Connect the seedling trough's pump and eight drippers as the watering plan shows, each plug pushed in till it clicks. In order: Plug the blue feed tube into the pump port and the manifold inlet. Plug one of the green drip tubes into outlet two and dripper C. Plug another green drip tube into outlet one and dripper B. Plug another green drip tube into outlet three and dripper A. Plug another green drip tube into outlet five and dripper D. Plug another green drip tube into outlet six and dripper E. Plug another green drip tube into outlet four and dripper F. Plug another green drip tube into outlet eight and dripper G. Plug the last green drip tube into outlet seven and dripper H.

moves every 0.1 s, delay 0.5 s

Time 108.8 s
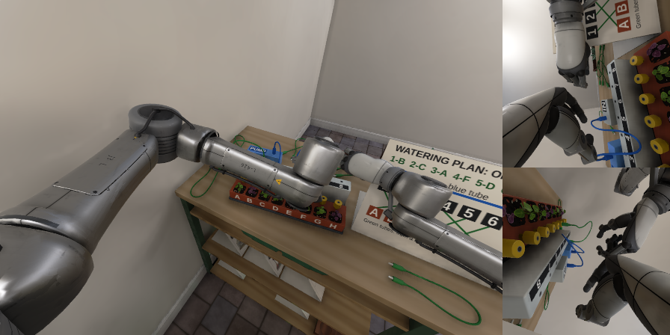C542 R575606383509543590408470524014t515529634i516573635m507547580r489543571e640593260 L540596379466566567411500455012t516469622i518429623m507453580r489457571e447558349 E510542

L520511541497505489500
L516515535500504491500
L512513526501503493500
L508508519502502494500
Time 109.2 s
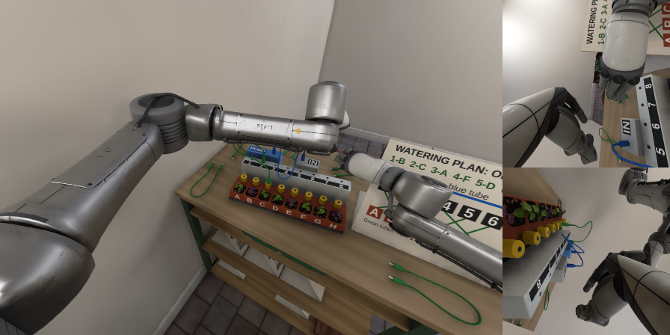C542 R575606383509543590408470524014t515529634i516573635m507547580r489543571e640593260 L554587395481582553409505459012t516469622i518429623m507453580r489457571e451552349 E510542

L503504512
L500503505501501498500
hold
L498500499
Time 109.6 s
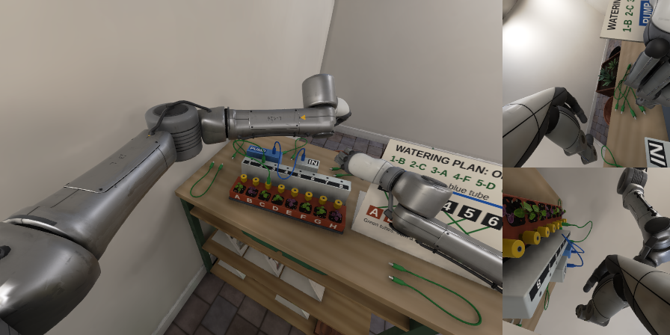C542 R574606383509543590408470524014t515529634i516573635m507547580r489543571e640593259 L563592410495587549408515464012t516469622i518429623m507453580r489457571e458556347 E510542

hold
hold
Ri500500501
Rt499494501i499508502
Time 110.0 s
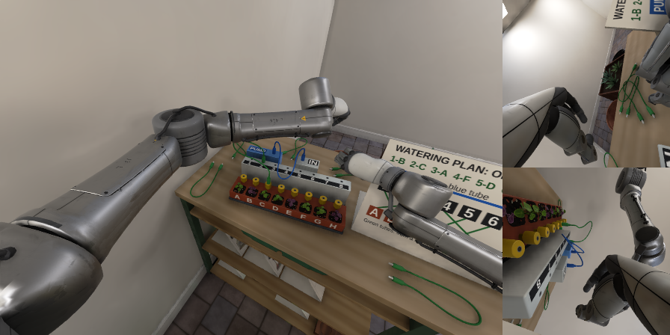C542 R574606383509543590408470524014t515529634i516573635m507547580r489543571e640593260 L565594415500587550408519466012t516469622i518429623m507453580r489457571e461559347 E510542

Rt497481502i499521502
Rt495469500i500530500
Rt495468497i501529497
Ri501519497
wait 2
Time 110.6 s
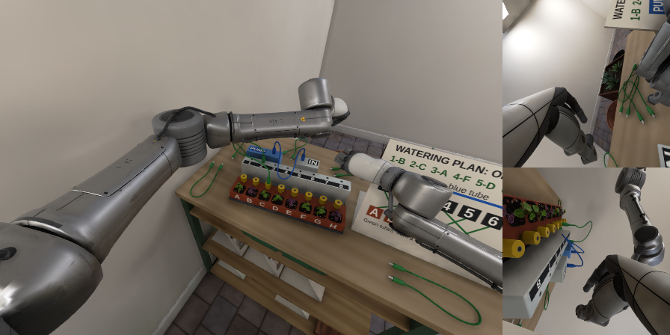C542 R574606383509543590408470524017t515528635i516575636m507547580r489543571e640593260 L565594415500587550408520466012t516469622i518429623m507453580r489457571e460559347 E510542

hold
Li500499501
Lt499504504i499493506
Lt496517511i498479512
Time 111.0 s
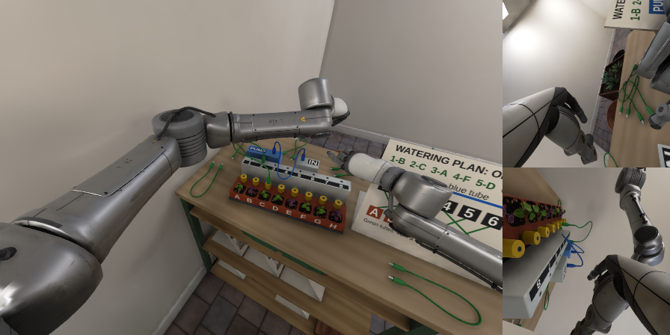C542 R574606383509543590408470524069t509493634i516610635m507547580r489543571e640593260 L565594415500587550408520466012t516469622i518429623m507453580r489457571e460559347 E510542

Lt494531512i498469511
Lt494534506i500469504
Lt496524500i501481498
hold
hold
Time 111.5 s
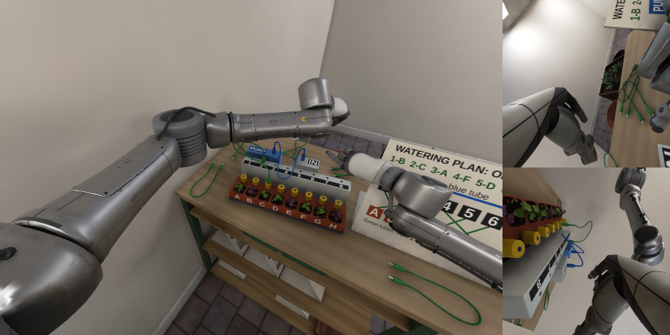C542 R574606383509543590408470524072t509490633i517611635m507547580r489543571e640593260 L565594415500587550408520466017t516472625i517424628m507453580r489457571e460559347 E510542

hold
hold
hold
R499498499 L499497499
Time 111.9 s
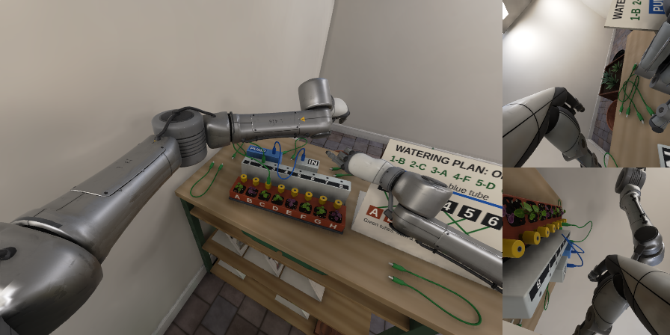C542 R574606383509543590408470524072t509490633i517611635m507547580r489543571e640593260 L565594415500587550408520466070t509508634i516390635m507453580r489457571e460559347 E510542

R499494499e499496502 L499494499e503493500
R498488499e499490502 L499489499e503488500
R498483499e499484502 L498483498e503484499
R498479499e499480502 L498478498e503481499
R499474499e500476503 L498474499e503476499
R499471499e501474503 L499472499e504475500
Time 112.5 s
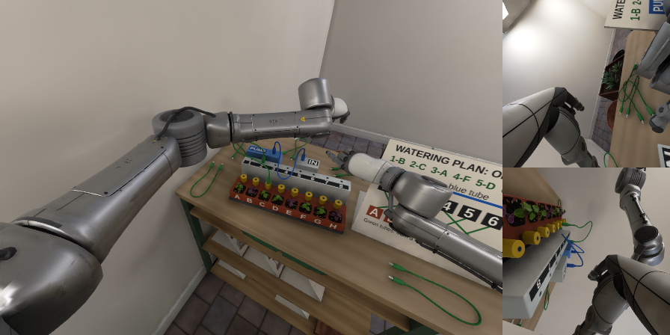C542 R575606383509543590408470524072t509490633i517611635m507547580r489543571e640593260 L565594415500587550408520466073t509510633i516388634m507453580r489457571e460559347 E510542

R499472499e501475503 L499473499e504476500
R499477499e500478502 L499477499e504479499
R499479499e499480502 L498478499e503480499
R499478499e499479502 L498477499e503480499
